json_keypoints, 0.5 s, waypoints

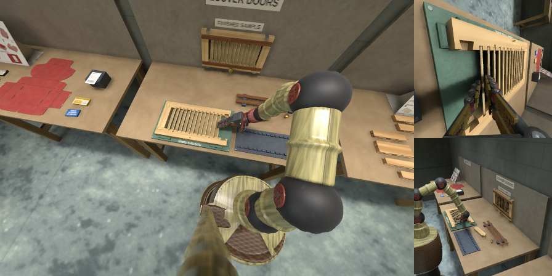R 491 195 44, 0 72 -70, 0 70 72, 13. Base. Head 11 66. Camera 36 204 846, 40 7 -91, 19 -98 0
{"arm": {"points": [490.6, 108.8, 127.7, 490.6, 183.2, 32.0, 490.6, 206.2, 55.6]}, "base": [0.0, 0.0, 0.000], "head": [0.187, 1.150]}

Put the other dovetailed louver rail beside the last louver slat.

{"arm": {"points": [500.0, 59.7, 171.5, 501.5, 110.4, 56.8, 513.4, 164.7, 104.2]}}
